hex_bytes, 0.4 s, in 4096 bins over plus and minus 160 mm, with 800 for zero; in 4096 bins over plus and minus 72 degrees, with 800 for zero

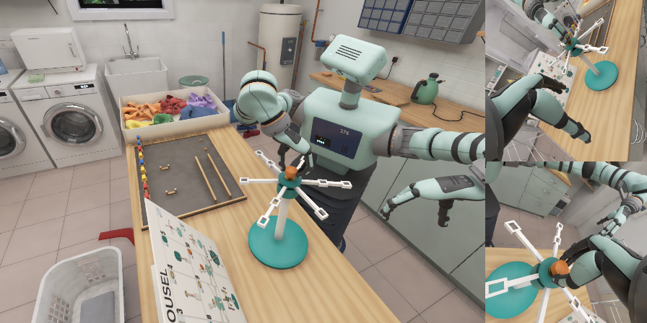R 129 350 435, -1 100 0, 93 1 -37, 25, tips 12 19 105, 18 57 106, 4 57 105. L 333 339 284, 0 100 -1, 97 0 -22, 81, tips 13 10 103, 18 -89 104, 3 -90 105. Base. Camera 647, 1 60 80, 100 -2 0

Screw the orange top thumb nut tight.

7FC80A7FA7FA809D04E328118367EF8007ED7FE8007DA7FA8067FB7FD800800800000800800800800800800800800800800800800
